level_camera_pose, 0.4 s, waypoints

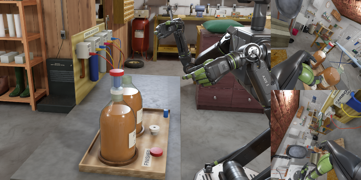R 167 174 1449, 14 -16 -98, -93 32 -19, 96, tips 15 -12 123, 21 106 124, 4 106 125, -13 107 122, -28 104 102. L 194 283 961, -80 40 45, 44 -11 89, 32, tips 15 -15 124, 16 -80 125, 6 -44 74, -10 -40 65, -22 -39 59. Camera 585, 0 34 94, 100 -1 0
R542544612514484402407532481096t500500500i500500500m500500500r500500500l500500500 L549571490420540545544489589032t500500500i500500500m500500500r500500500l500500500

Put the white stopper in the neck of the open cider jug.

L533596499442576529540495592039t500505500i500496500m500500501r500500501l500500501
